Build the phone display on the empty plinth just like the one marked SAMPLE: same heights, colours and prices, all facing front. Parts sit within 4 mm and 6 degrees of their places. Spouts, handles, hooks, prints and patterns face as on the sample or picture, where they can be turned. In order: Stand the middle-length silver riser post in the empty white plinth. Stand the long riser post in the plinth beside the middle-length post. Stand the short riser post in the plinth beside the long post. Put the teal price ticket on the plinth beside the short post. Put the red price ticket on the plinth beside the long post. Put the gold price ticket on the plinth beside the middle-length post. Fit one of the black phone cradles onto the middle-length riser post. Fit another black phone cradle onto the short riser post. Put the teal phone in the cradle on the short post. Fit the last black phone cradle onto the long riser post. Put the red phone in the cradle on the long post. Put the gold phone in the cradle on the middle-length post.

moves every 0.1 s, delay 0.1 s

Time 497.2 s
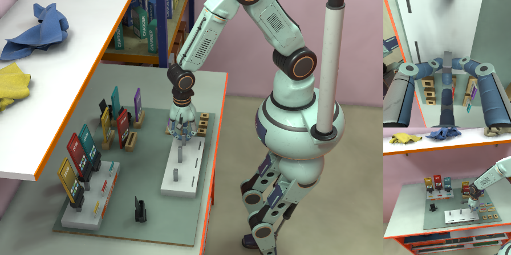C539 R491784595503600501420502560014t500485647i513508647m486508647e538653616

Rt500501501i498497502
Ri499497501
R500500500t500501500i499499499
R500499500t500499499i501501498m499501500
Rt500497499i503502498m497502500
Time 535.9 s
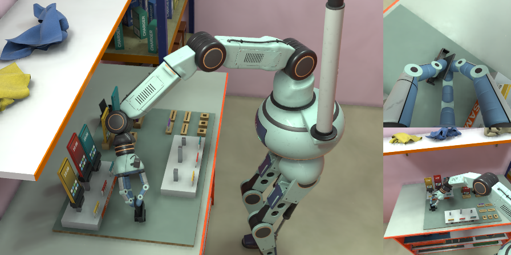C539 R454784515519570431402520493000t500492646i505505644m495504645e509698595

R500494501500500499500
R502488503501500499500
R508483508502500498500
R514481514503501497500
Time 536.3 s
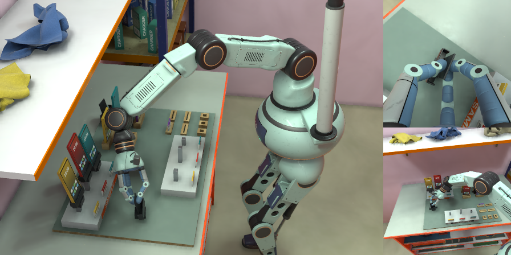C539 R455779517521570432403522493000t500492646i505505644m495504645e510694596

R518476521504502498500
R522472527504502499500
R525471530503502500500
R526472531503502500500
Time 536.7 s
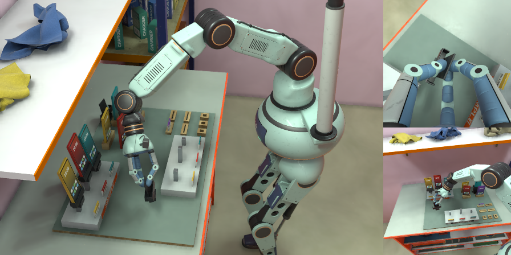C539 R464768528519573434403523498000t500492646i505505644m495504645e518676602

R527475533502503500500
R528481534501503501500
R526491534499505502500
R525500532498506502500
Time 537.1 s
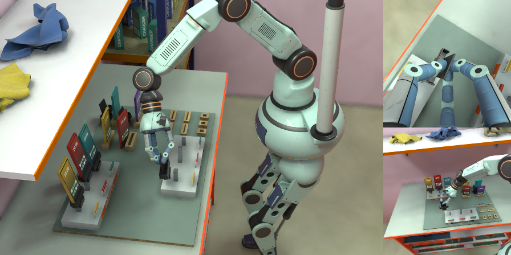C539 R476760542513574434402521504000t500492646i505505644m495504645e529660612

R519506524498506501500
R511508514498504501500
R505506507499502500500
hold
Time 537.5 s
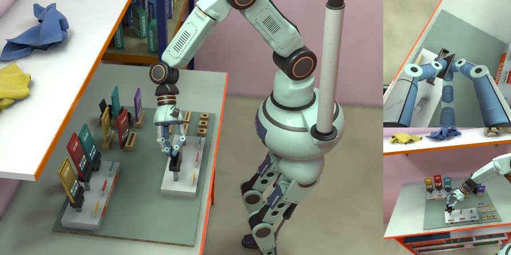C539 R481763550507572431403520510000t500492646i505505644m495504645e533656616

hold
R500500500500500500500
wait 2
R500502500
R500504500
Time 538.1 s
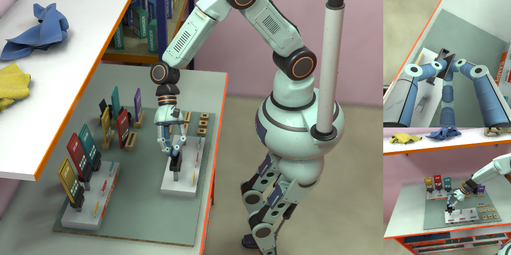C539 R481763550507572431403520510000t500492646i505505644m495504645e533656616

R500505500
R500504500
R500503500
R500503500
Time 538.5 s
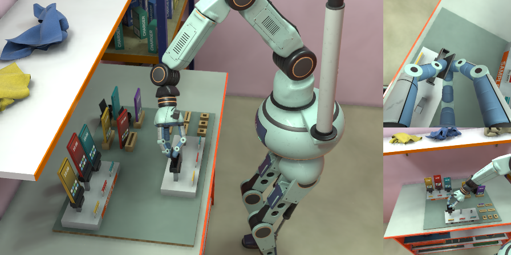C539 R481765550508572431403520510000t500492646i505505644m495504645e532657615

R500503500
R500503500
hold
hold
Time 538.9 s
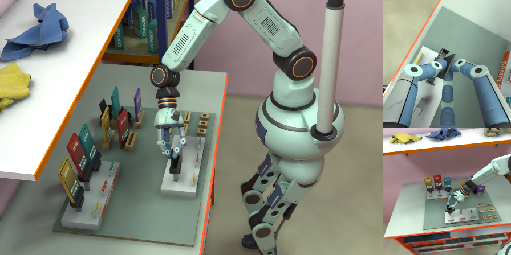C539 R481766550508572431403520510000t500492646i505505644m496504645e531657615

hold
R501504499500501501500
R501508499
R502509500
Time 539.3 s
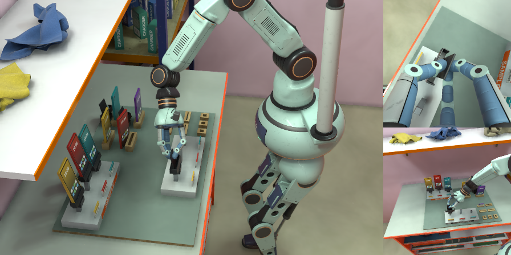C539 R481767550506572431402519511000t500492646i505505644m496504645e531658615

R501509500t500528480
R501507500
hold
Rm531480468
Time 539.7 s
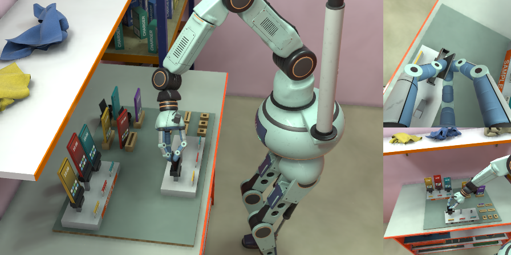C539 R482769550506572430402519511000t500492646i506504645m496504645e530658615

R500503499
Rt500522486i475484479m525484478
R500502500t500508496i490494494m510494494
R500500500500500500500t500499500i501500500m499500500
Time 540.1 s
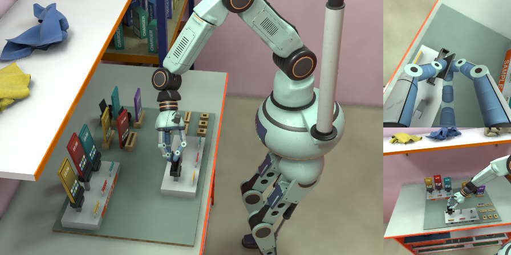C539 R482769550506572430402519511000t500491646i506505645m496504645e530658615

R500500500t500497500i502501500m498501500
Rt500496499i504502499m496502499
Rt500493499i505502500m493503500
Rt500493500i506502501m492503501
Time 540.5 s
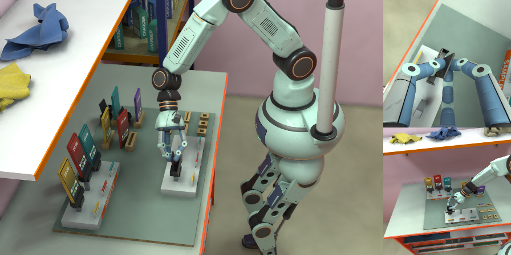C539 R482769550506572430402519511007t500487646i509507645m492506645e530658615

Rt500497501
Ri503501501
R499498500i502501501
R498489500
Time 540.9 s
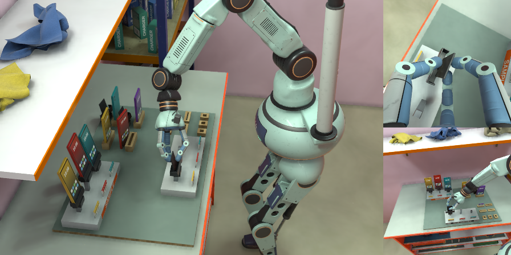C539 R482769550506572430402519511018t500482646i514508646m486509646e531658615

R496480501
R495476501
R495478502500500501500
R490485509499499503500
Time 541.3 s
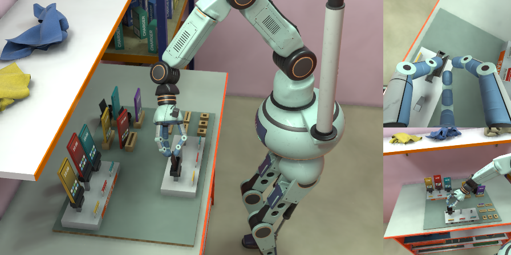C539 R480759550506572430402518511018t500483646i515509646m485509647e535655617

R485493519499497506500
R477495530499497508500
R471494537499496509500
R468493541499496509500
